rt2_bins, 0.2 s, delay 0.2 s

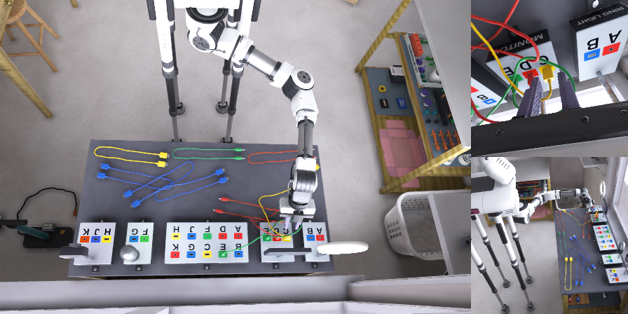R 863 268 889, 42 0 -91, 13 99 6, 26. Base. Camera 1049 -59 1980, -38 13 -92, 9 99 10

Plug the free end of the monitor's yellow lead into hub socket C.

0 101 143 131 147 165 111 172 128 128 128
